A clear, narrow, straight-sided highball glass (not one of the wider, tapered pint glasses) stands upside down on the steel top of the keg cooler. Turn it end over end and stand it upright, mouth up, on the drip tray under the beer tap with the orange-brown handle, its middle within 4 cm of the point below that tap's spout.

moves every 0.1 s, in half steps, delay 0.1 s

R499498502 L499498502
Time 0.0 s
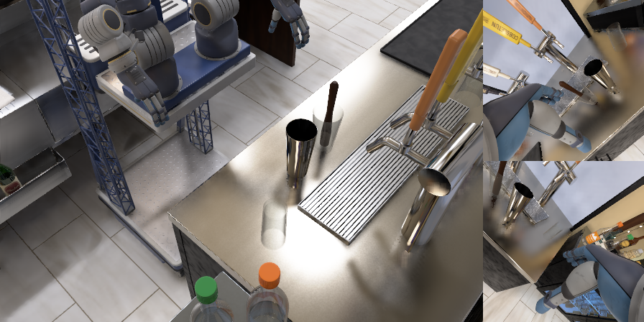C550 R442693454500600500573500431081t513490603i518589604m503590605r489590602e411616544 L525686514500600500427500569081t513510603i518411604m503411605r489410602e458616593

R497500501499500502500
R494504494497500505500
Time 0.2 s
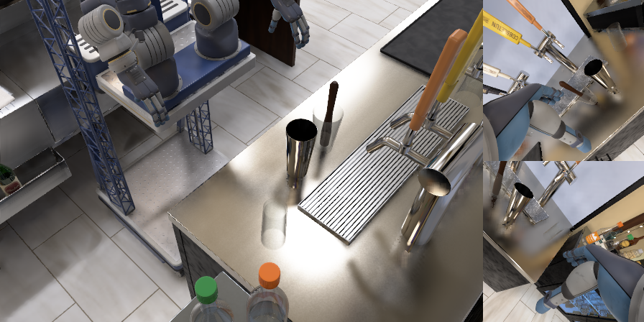C550 R441693454499600500573500431081t513490603i518589604m503590605r489590602e411616544 L525686514500600500427500569081t513510603i518411604m503411605r489410602e458616593

R486508484493498515500
R478514472488496523500
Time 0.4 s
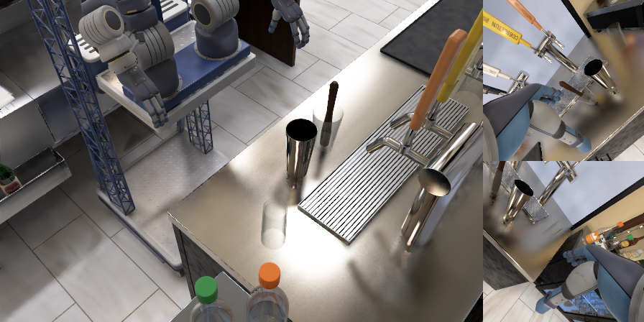C550 R440694452495600497573502432081t513490603i518589604m503590605r489590602e412616543 L525686514500600500427500569081t513510603i518411604m503411605r489410602e458616593

R469518459483494534500
R465520447478492543500
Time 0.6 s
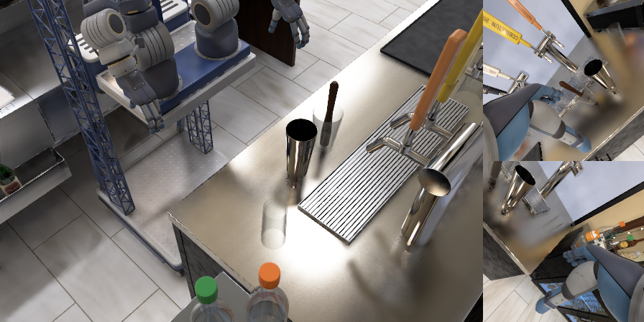C550 R438696449487599493574505432081t513490603i518589604m503590605r489590602e413615542 L525686514500600500427500569081t513510603i518411604m503411605r489410602e458616593

R462518433474486548500
R464516423470480552500
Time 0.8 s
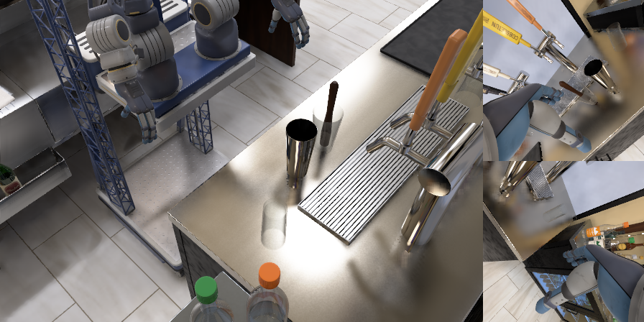C550 R434698442471594484575512434081t513490603i518589604m503590605r489590602e417614538 L525686514500600500427500569081t513510603i518411604m503411605r489410602e458616593

R471514415466472557500
R484512409464464557500
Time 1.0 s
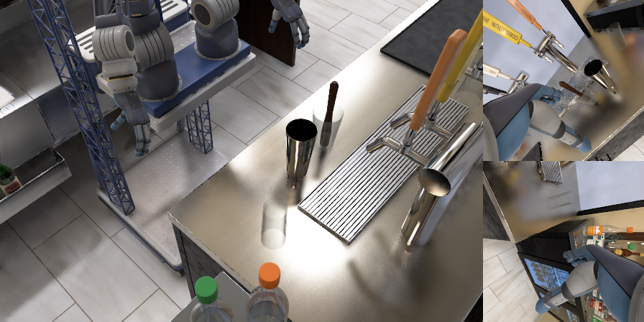C550 R429699433455585471577519439081t513490603i518589604m503590605r489590602e421614532 L525686514500600500427500569081t513510603i518411604m503411605r489410602e458616593

R502512404464454557500
R523516403464446553500
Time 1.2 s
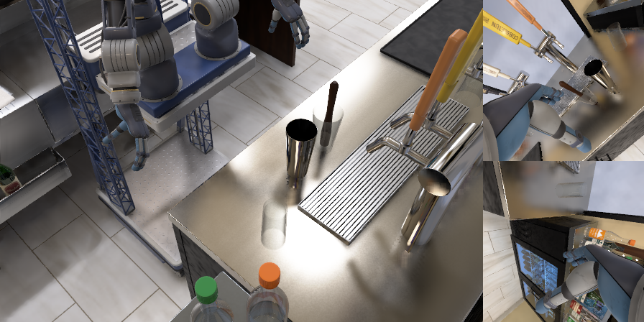C550 R429700419443564448581531450081t513490603i518589604m503590605r489590602e429614521 L525686514500600500427500569081t513510603i518411604m503411605r489410602e458616593

R544526407466438547500
R567538420469432537500
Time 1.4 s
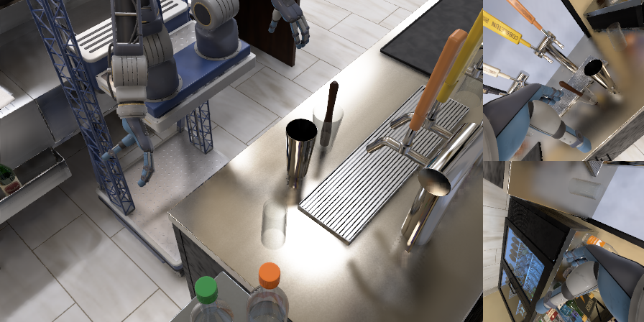C550 R433702408447547429584541464081t513490603i518589604m503590605r489590602e433616511 L525686514500600500427500569081t513510603i518411604m503411605r489410602e458616593

R590550436474426531500
R602560458477422521500
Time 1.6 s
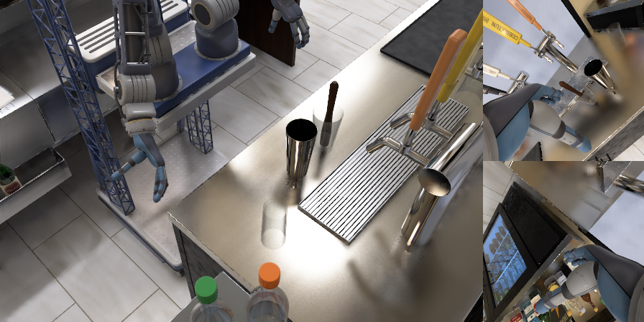C550 R441706402459536416586546478081t513490603i518589604m503590605r489590602e435617506 L525686514500600500427500569081t513510603i518411604m503411605r489410602e458616593

R609570484482420510500
R609574507486422500500
